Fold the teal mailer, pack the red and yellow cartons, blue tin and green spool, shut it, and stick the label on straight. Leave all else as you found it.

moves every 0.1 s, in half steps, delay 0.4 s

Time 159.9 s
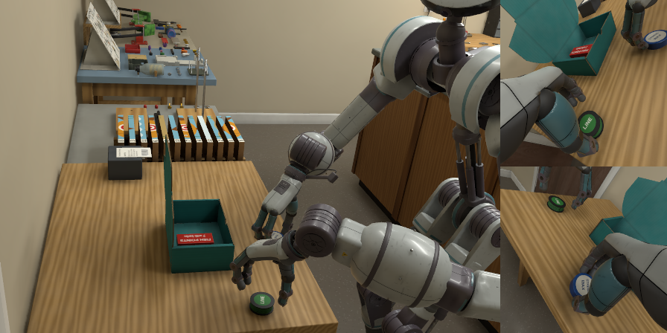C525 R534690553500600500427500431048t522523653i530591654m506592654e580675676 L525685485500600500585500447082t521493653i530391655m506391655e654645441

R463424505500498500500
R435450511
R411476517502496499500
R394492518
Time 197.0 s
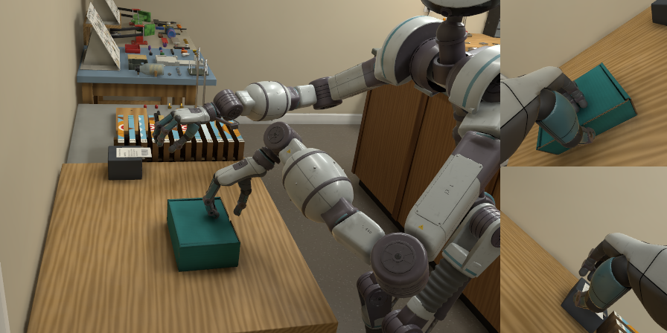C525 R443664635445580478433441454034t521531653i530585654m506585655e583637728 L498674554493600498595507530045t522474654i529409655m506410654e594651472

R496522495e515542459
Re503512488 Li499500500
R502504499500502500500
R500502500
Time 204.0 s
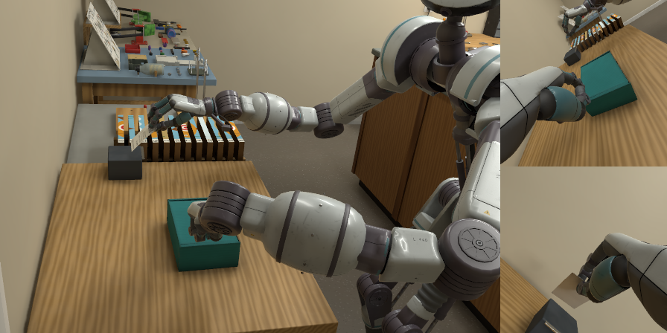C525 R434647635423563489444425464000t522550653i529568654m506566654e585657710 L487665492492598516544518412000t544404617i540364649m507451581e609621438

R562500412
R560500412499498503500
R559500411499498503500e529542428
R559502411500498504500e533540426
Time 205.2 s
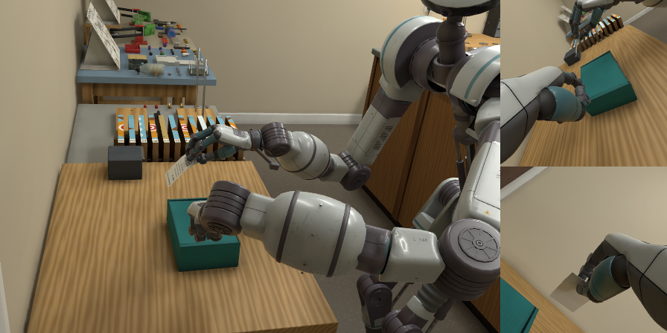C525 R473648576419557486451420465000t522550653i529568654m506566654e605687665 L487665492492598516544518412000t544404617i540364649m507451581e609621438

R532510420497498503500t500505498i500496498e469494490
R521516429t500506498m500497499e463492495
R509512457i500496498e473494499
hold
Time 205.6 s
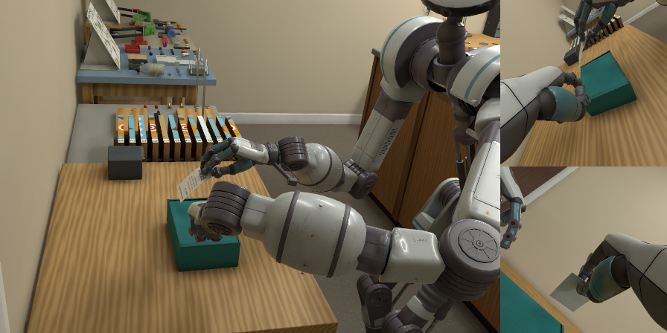C525 R485648558417554485453419465000t522550653i529568654m506566654e609690655 L487665492492598516544518412000t544404617i540364649m507451581e609621438

Rt500505498i500497499m500498499
Rt500503499
hold
R499500498501500502500
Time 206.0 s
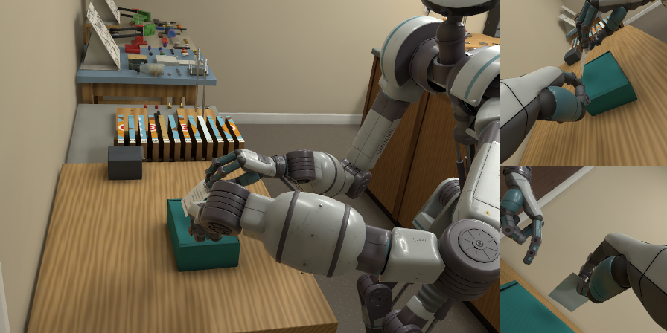C525 R489650546417553485454418465000t522550652i530568653m506566654e604689653 L487665492492598516544518412000t544404617i540364649m507451581e609621438

R498508496498502501500e498500501
R496524491495504498500e494498501
R494530492495504498500e497500499
R497528493496504500500e507502495
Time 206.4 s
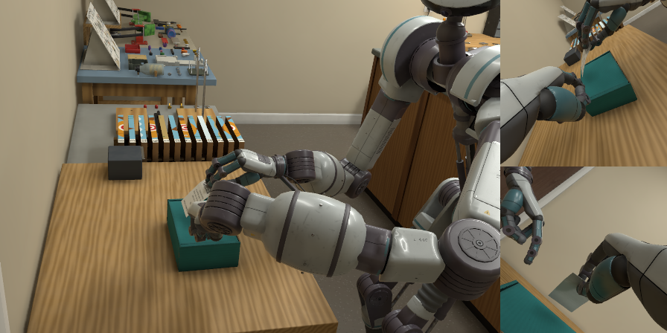C525 R489650546417553484455418465000t522550652i530568653m506566654e603689653 L487665492492598516544518412000t544404617i540364649m507451581e609621438

R501526497497502499500
R504522500
R508522503
R516526506
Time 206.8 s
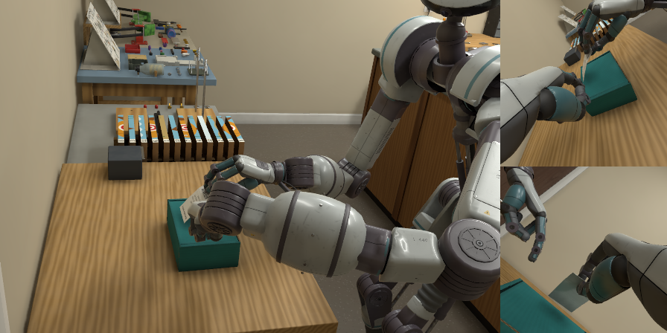C525 R488655544417553485453417468000t522550652i530568653m506566654e603688653 L487665492492598516544518412000t544404617i540364649m507451581e609621438

R520528506
R520530506
R518532505
R515534504
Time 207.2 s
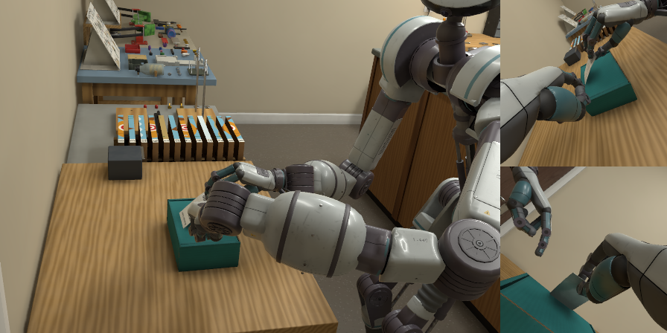C525 R489660544417553485453417469000t522550652i530568653m506566654e606689653 L487665492492598516544518412000t544404617i540364649m507451581e609621438

R512528501
R504512500
hold
hold
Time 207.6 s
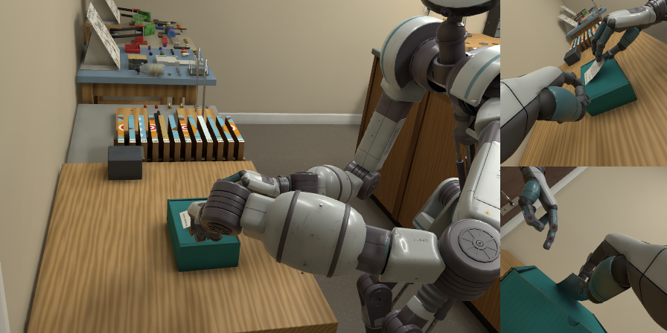C525 R493666546417553485453417469000t522550652i530568653m506566654e612690655 L487665492492598516544518412000t544404617i540364649m507451581e609621438

hold
hold
R501500502
Re495498504
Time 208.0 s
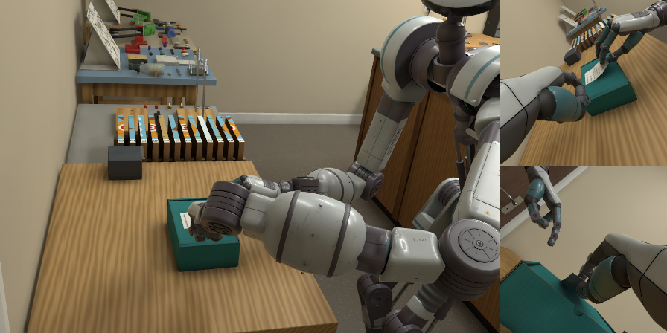C525 R494669546417553485453417469000t522550652i530568653m506566654e615691655 L487665492492598516544518412000t544404617i540364649m507451581e609621438

Rt499504499i500498500
hold
hold
L487508539
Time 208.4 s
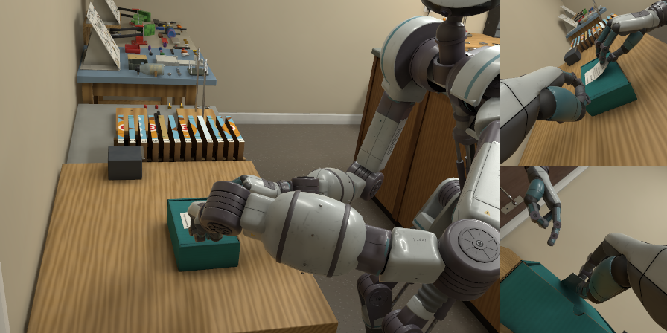C525 R494669546417553485453417469000t522550652i530568653m506566654e615691655 L487665492492598516544518412000t544404617i540364649m507451581e609621438

L473514578497498499500e463510525
L466520602e453512532
L467516600e454512534
L471518592e457518536
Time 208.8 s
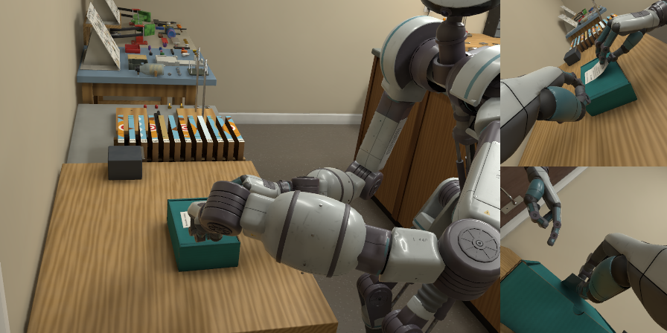C525 R494669546417553485453417469000t522550653i530568654m506566654e615690655 L487665492492598516544518412000t544404617i540364649m507451581e609621438

L474518579e463516536
L483526551
L493530523
R500500500 L500536504
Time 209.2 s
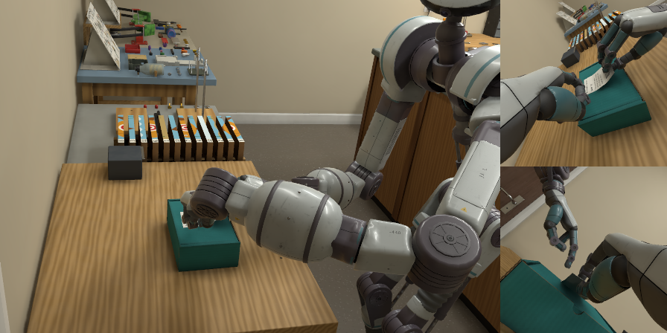C525 R494669546417553485453417469000t522550653i530568654m506566654e615691655 L481669513493599514545516412000t544404617i540364649m507451581e601624445

L500532500
L500520500
hold
Li500501501
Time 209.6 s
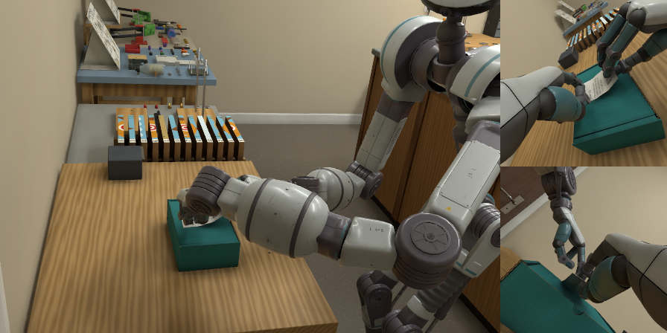C525 R494669546417553485453417469000t522550653i530568654m506566654e615690655 L477675522493599514545516412000t544404617i540364649m507451581e595627450

hold
hold
L499504498i499500500
L499508498
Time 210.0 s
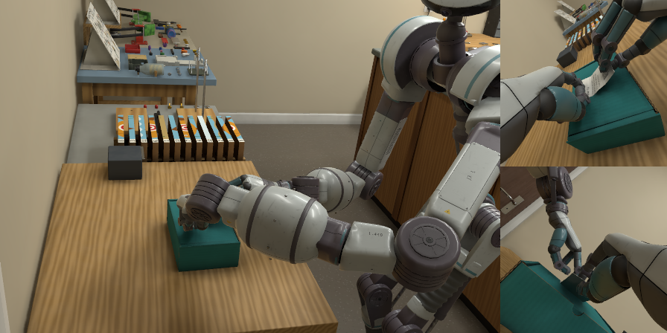C525 R494669546417553485453417469000t521550653i530568654m506565654e615690655 L477678522492599515545517412000t544404617i540364649m507451581e595629451

L500508500
L500508500
L500508500
L500508500i500502501
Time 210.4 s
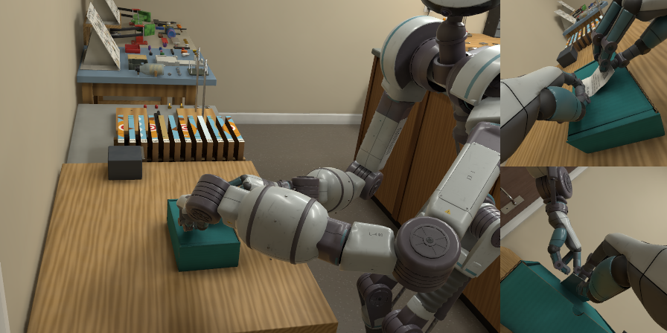C525 R494669546417553485453417469000t521550653i530568654m506565654e615690655 L477678522492599515544517412000t544404617i540364649m507451581e596629451

L500510500
Ri500497499m500499500
hold
Li499503502
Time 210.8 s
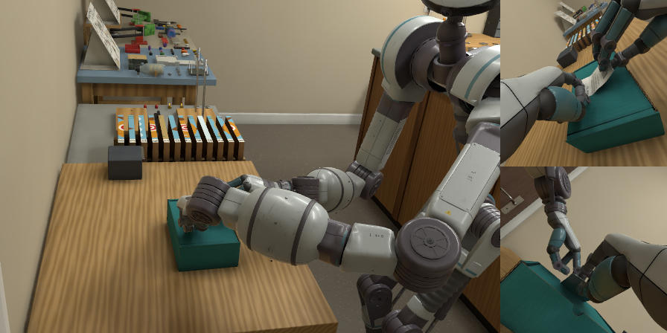C525 R494669546417553485453417469000t521550653i530568654m506565654e615690655 L478678522492598516544518412000t544404617i540363649m507451581e596629452

hold
Li499504502
Rt499503499 Li500502501
Rt500501500i500499500m500499500
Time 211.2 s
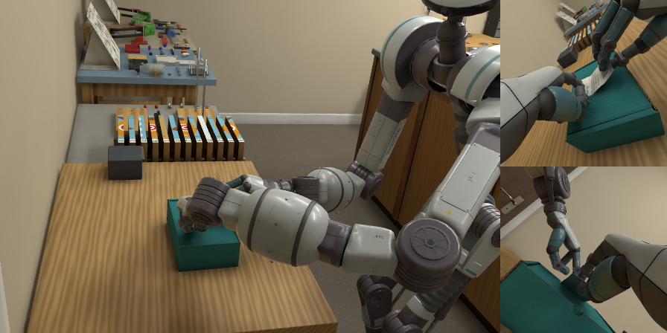C525 R494669546417553485453417469000t521550653i530568654m506565654e615690655 L478679522492598516544518412000t544404617i540362649m507451581e596630452

Rt500499500i500501500m500501500 L498512501
hold
Rt500499500i500501500m500502500 Li499502500
Rt500499500i500502500m500502500 L501510502
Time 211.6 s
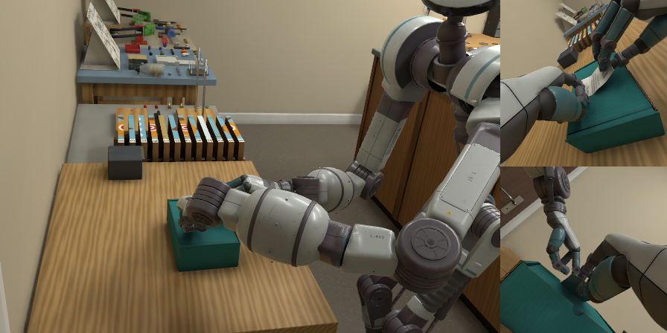C525 R494669546417553485453417469000t521549653i530568654m506565654e615690655 L478679522492598517544519412000t544404617i540363650m507451581e596630452

Rt500497500i500504500m500504500 Li499503501
Rt500492500i500507500m500509500 Li499505502
Rt500491500i500505500 L500510500
Rt500491499 Li499506502
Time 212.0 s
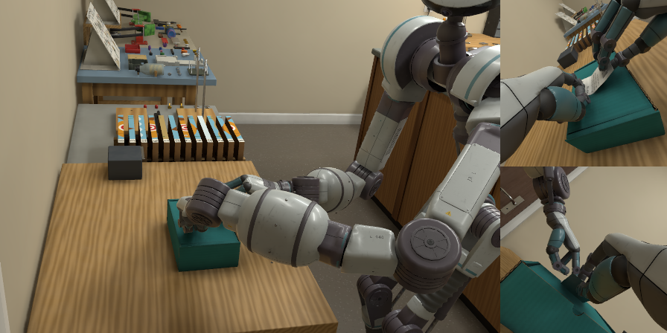C525 R494669546417553485453417469000t521548653i530570654m506567654e615690655 L477679522492598517544519412000t544404617i541362649m507451581e596630452

hold
Rt499497500
Li499506502
R503498501t498500500 L500512500
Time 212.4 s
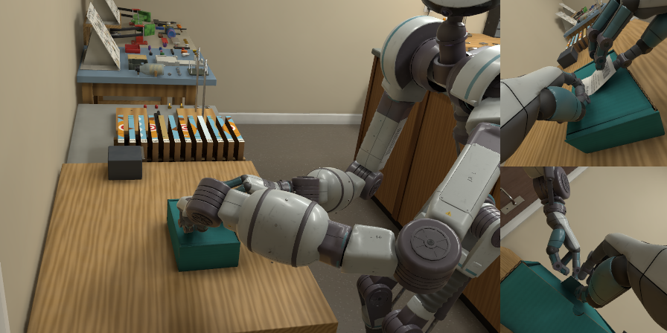C525 R494669546417553485453417469015t522540653i530576654m506575654e615690655 L478679522492598517544519412000t544404617i540362649m507451581e596630452

R505496502t498501500 Li499506502
R515494504t497502500 Li499507503
R528490509t497503500
R542490512t498503500
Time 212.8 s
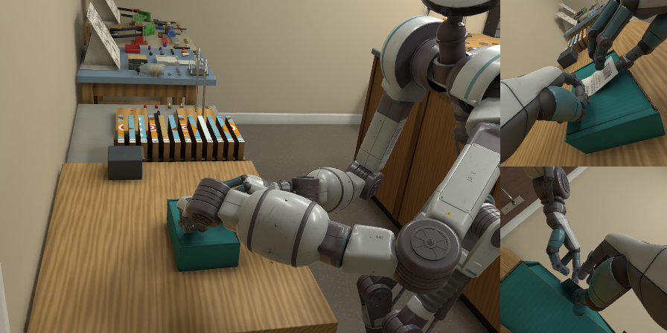C525 R494669546417553485453417469020t523536653i530576654m506576654e615690655 L478679522492598517544519412000t544404617i540363649m507451581e596630452

R553492516499500498500t499504500e538502522 L499510498i496508503
R570508526494502492500e557500530 Li496508503
R575528532491504484500t501501500 Li496508503
R557546525488502479500
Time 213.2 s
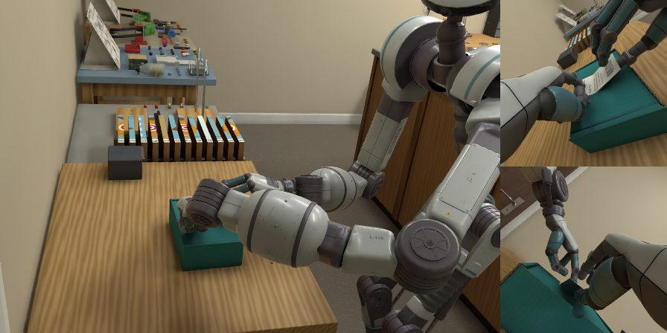C525 R497668547417553485453417469019t521537654i530576654m506576654e617691656 L478679522492598517544519412000t544404617i543362649m507451581e596630452

R528556514487502480500
R500560504489502481500t501500500 Li497508503
R485554496491502484500e502502490
R472532491494502492500e482502488
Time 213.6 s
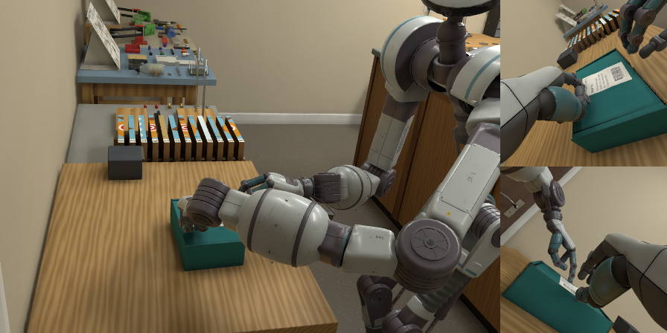C525 R512671553421558483447420474016t520540653i530576654m506576654e628691662 L478679522492598517544519412000t544404617i541363649m507451581e596630452

R469516490498502496500 Li497509503
R478504494
hold
hold
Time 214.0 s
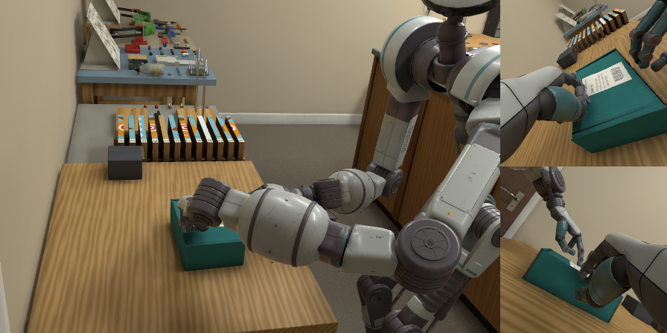C525 R513682553428566479437425480016t521540653i530576654m506576654e634691662 L478679522492598517544519412000t544404617i540363649m507451581e596630452

Ri500501501m499502502 Li500508503
Rm499503502 L501514497
L512512501i501509503
L525512507
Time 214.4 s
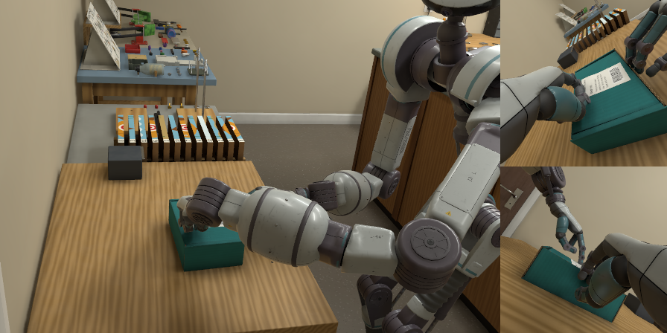C525 R510683552428566479436425481015t521540653i530576654m506575653e632691660 L478679522491598517544519412000t544404617i538364650m507451581e596630452

L533512510i502509503
Ri500502500m500504501 L533512511
L533512511i503508502
L533512511
Rm500504502 L533512511i503507502
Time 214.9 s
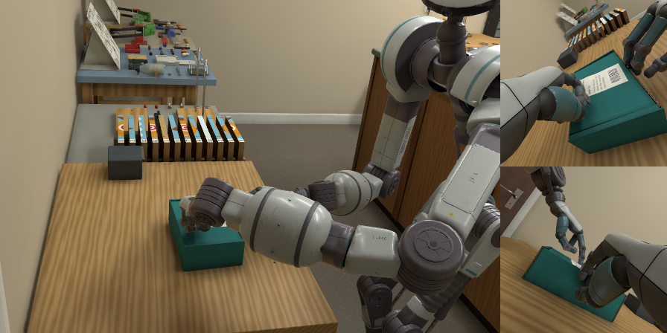C525 R510683552428566479437425481015t521540653i530575655m506575654e632691660 L480679523491598517545519413000t544404617i538364650m507451581e598630451

Rm500505502 L533512511
L535512511
L533512511i502505502
L533512511
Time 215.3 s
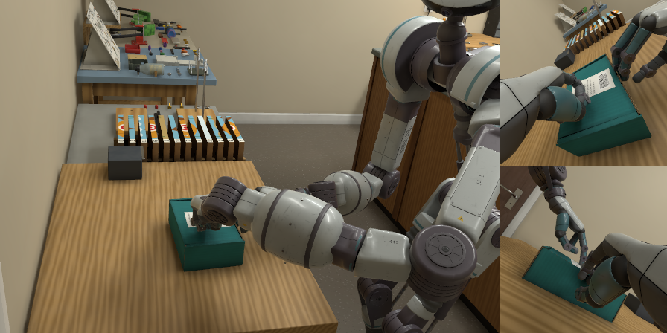C525 R510683552428566479437425481015t521540653i530576654m506575654e632691660 L486679525491598517545519413000t544404617i539366650m507451581e603631448

L533512511i502504502
Rm499505502 L533510511
L532510512
Rm499506502 L521510508i501505501
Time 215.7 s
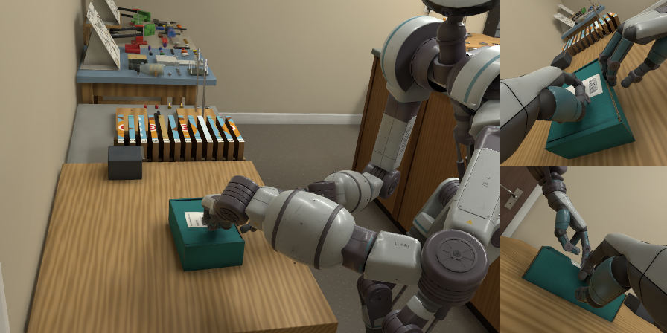C525 R510683552428566479436425481015t521540653i530576654m506575654e632691660 L493679527491598516545519413000t544404617i540366650m507451581e608631445

Ri501501501 Li501504501
hold
hold
Rm500505502 Li500505501
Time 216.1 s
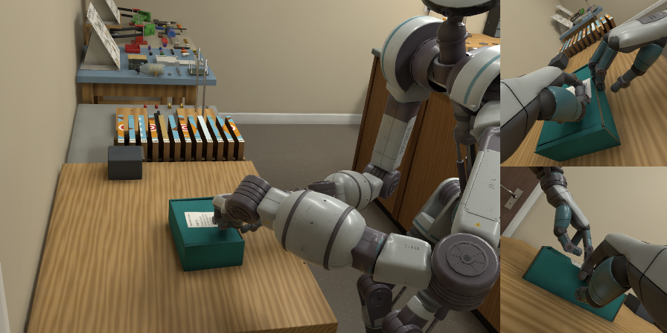C525 R510683552428566479436425481016t521540653i530576654m506575654e632691660 L499679529491598516545518413000t544404617i541365650m507451581e612632443

R502500504t500498500i500504500m500508502 L503496501
R513494510501498497500t500494500i500508500m500512501 L502470499497500499500
R514484527502496495500t500491500i499510500m500516501 L504446489498496501500i500505502
R499470548505494487500t500489500i499509500m500512499 L510438474500492500500i500498500
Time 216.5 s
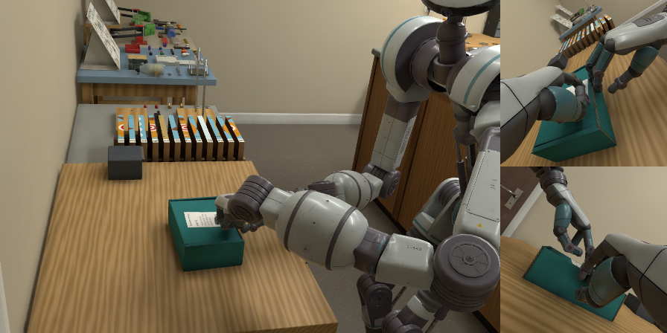C525 R510683552428566479436425481016t521540653i530576655m505576654e632691660 L500679529492598516545518413000t544404617i541364650m507451581e612632443

R484460568509490481500t500489500i500509500e419472595 L525448452499486498500i499495499
R470454576510486478500t500489500i500510500m500504499e392458613 L536456427499478498500
R468454580511486475500t500489500i500510500m500506500e387444615 L542464412499472498500
R468452580511486475500t500489500i500511500m500508500e391432609 L547466407500470500500
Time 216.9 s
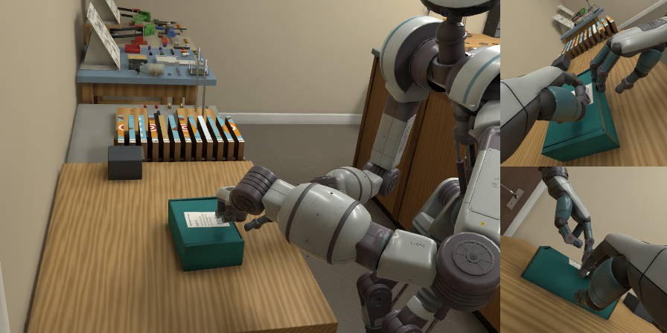C525 R512681556430568479435427479035t521533653i530585655m506590656e632690664 L501672528491598515547518413000t544404617i541369651m507451581e613629441

R468450580511486475500t500492500m500507500e396420607 L548464407500472500500
R468452580511486475500e404412604 L547464409500472500500
R466452581509486476500e410402599 L537470425499476498500
R464452582508488474500e421394594 L520486461
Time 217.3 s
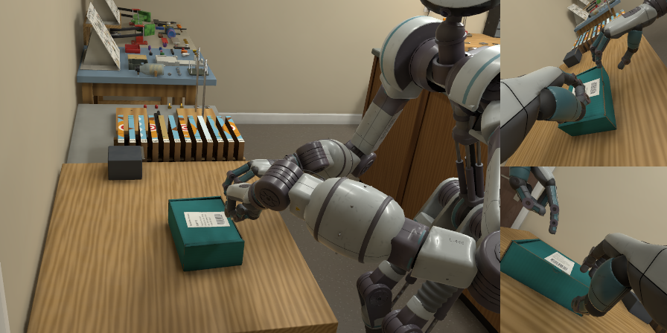C525 R506671572444580478427440468058t521519653i530597655m506598655e613682685 L508663512490599513561517422000t544404617i540364650m507451581e625621432

R470460566508490479500
R482478534 L498502501500500500500
R495498509502498495500
L501500497
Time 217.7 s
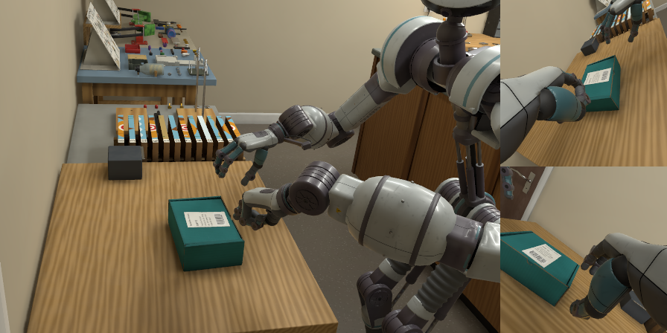C525 R500662588460589480422455457070t521513654i530603655m505603655e593664707 L517656495487599511574517435000t544404617i540364650m507451581e643610424

hold
hold
hold
R498504501 L499502503
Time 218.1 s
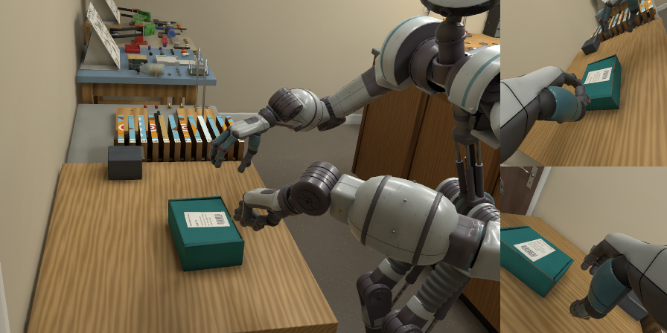C525 R497658595468593481420463453070t521513653i530603655m505603655e586652716 L517656495487599511574517435000t544404617i540364650m507451581e645609423

hold
hold
hold
R526518469495504509500t500505500i500498500m500497500 L465514520500510500500
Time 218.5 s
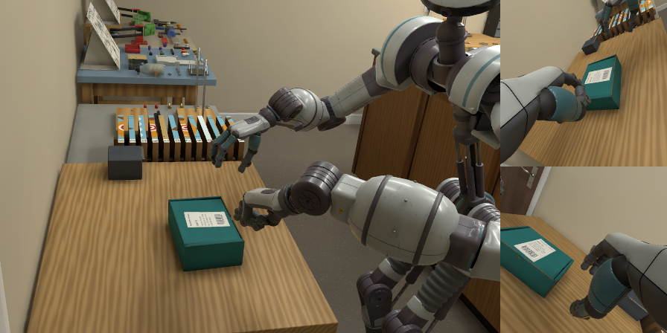C525 R497658595468593481420463453070t521513653i530603655m505603655e585652716 L517656495487599511574517435000t544404617i540364650m507451581e645609423

R551536436492508517500t500509500i500495500m500493500 L428528540500520500500e412546532
R563550420491510519500t500511500i500492500m500490500 L411538555500524500500
R558542418490510522500t500511500i500490500m500489500 L409534551500524500500
R558542420490510522500t500510500i500489500m500489500 L414536553500524500500
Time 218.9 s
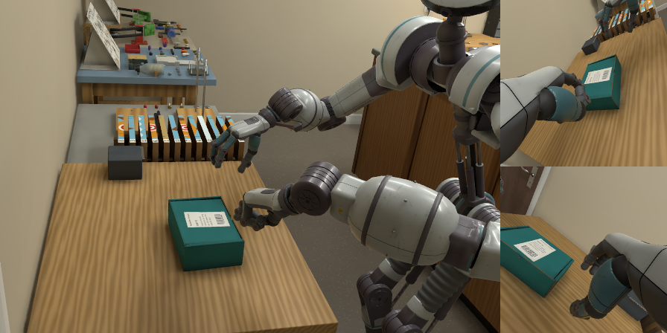C525 R497658595467592481420462453070t521513653i530603655m505603655e585652716 L517656495487599511574517435000t544404617i540364650m507451580e644609423

R559540421490510522500t500509500i500489500m500489500e603578406 L416532552498524501500
R552542425490510522500t500510500i500489500m500489500e606564409 L420532551498522501500
R541546429490510522500t500510500m500494500e608550413 L428534545500518500500
R522554440490510522500t500504499i500492499m500494499e603538417 L453534527501512502500
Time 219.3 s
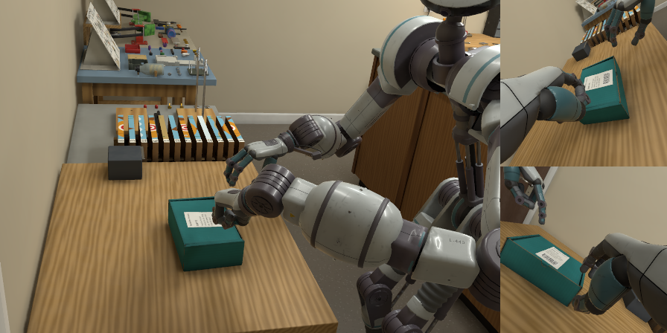C525 R509667578453585478424448462046t521526654i530593655m506591655e600670701 L499664506490599514561517423000t544404617i540364650m507451580e624620432

R503558453492510521500i500497499m500499499e591528423 L479536512
R490552463493508518500t500503499i500496499m500497499e562520433 L497536503
R480536469493506514500t500500501i500499500m500499500 L500530500
R470520481t500498500i500501500m500501500 L500522500
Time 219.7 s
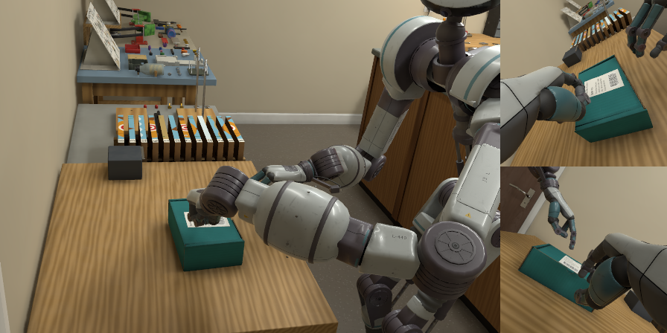C525 R518675563439576476430435471022t521538654i530581655m506580655e622685682 L483670516492599515549517414000t544404617i540364650m507451580e604627444

R466506487t500502499i500498499m500499500
R475498493t500502500i500499500
Rt500502500m501500500
Rt500505499i500498500m501500500
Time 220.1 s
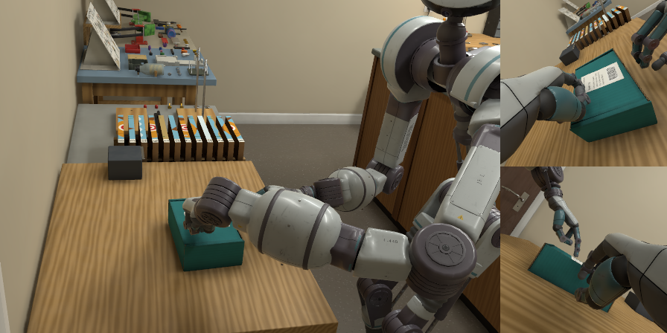C525 R515685555430567476437426478018t521538653i530577654m506577654e636689668 L482677517492599515548517414000t544404617i540364650m507451580e601630448

Rt501509498i500495499m500498500
hold
Rm500498499
Rt499493502i500504501m500501501 L500502500
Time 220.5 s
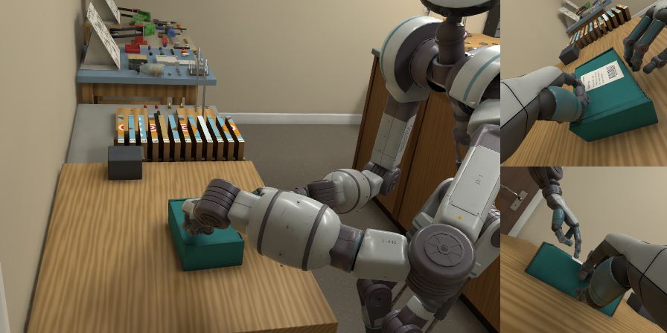C525 R511685554430567476437426478016t521540653i530576654m506577654e633690665 L481678517492599515548517414000t544404617i540364650m507451580e601630448

L500504500
L500508500
L500510500
Li501500500
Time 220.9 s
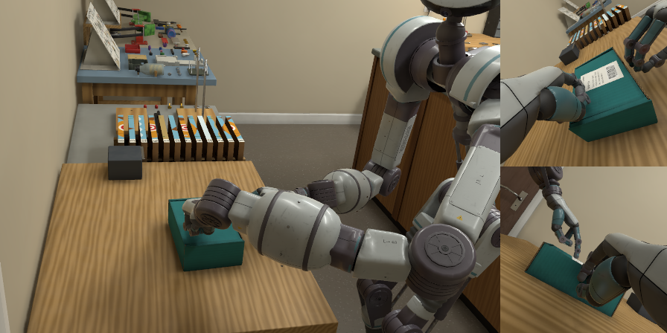C525 R511685554430567476437426478005t522548651i530572653m506575653e633690665 L482678517492599515548517414000t544404617i540364650m507451580e602630448

L500508500497500499500
L505506502
L513506505i500502501
L523508507i500503501
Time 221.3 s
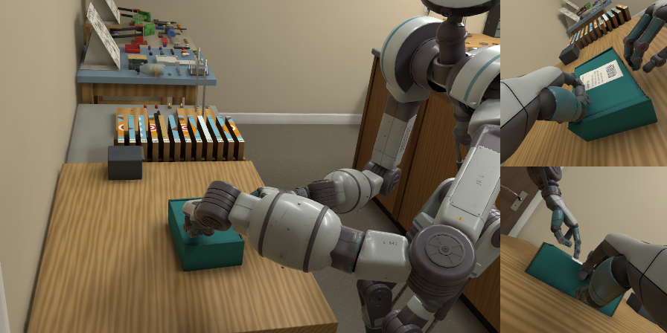C525 R511685554430567476437426478015t521540653i530576654m506576655e633690665 L482679517491598516548518414000t544404617i540363649m507451580e602631448

L530508509
L533506510i501505502
L534506509
L534508509i501506502
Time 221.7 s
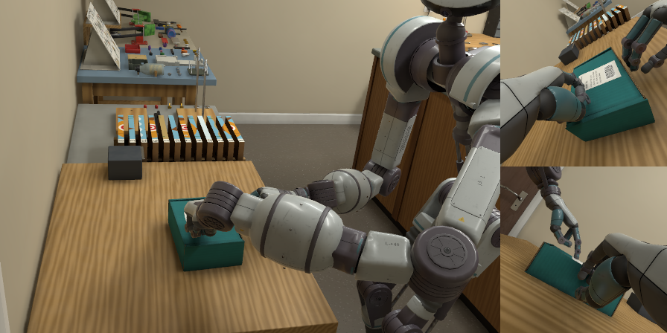C525 R511685554430567476437426478015t521540653i530576654m506576655e633690665 L483679517491598516548518414000t544404617i540361649m507451580e603631448

L534508509
L533508510i501506502
L533508510i502506502
L534508509
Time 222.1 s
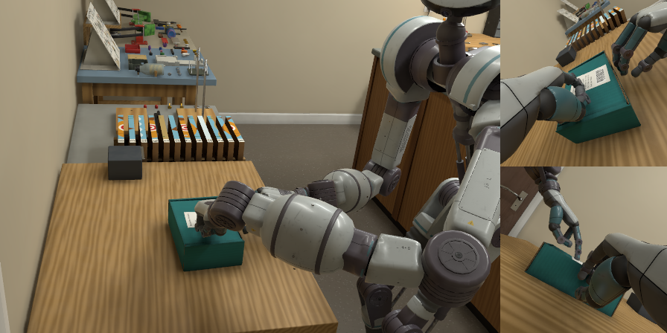C525 R511685554430567476437426478015t521540653i530576654m506576655e633690665 L490679519491598515548518414000t544404617i540361649m507451580e608632445

L534508509
L534508509i501506502
L534508509
L527508508
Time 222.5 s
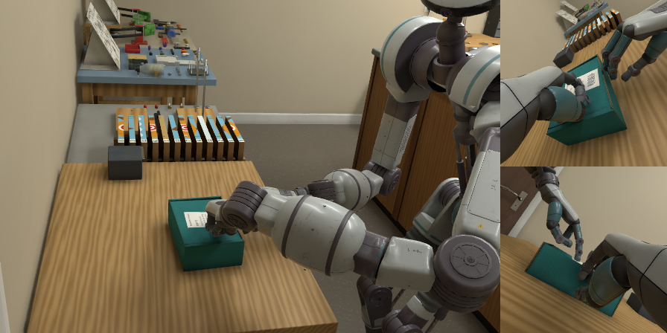C525 R511685554430567476437426478015t521540653i530576654m506576655e633690665 L496679521491598516549518414000t544404617i540363649m507451580e612632443

L515508504i501506503
hold
hold
hold
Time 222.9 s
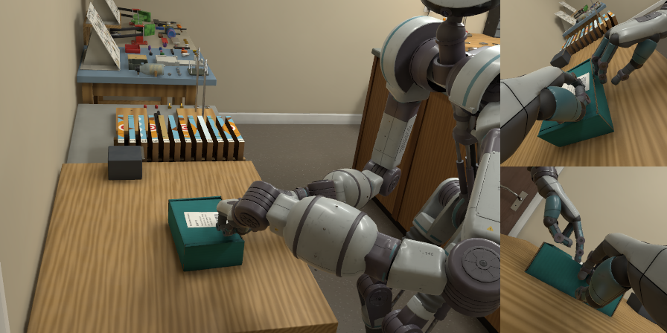C525 R511685554430567476437426478015t521540653i530576654m506576655e633690665 L502679523491598516549518415000t544404617i540364649m507451580e617632440

L492488501497500499500i501505501
L478470505i501504501
L453468512i500503501
L432480519i499497499
L418494523i499496498
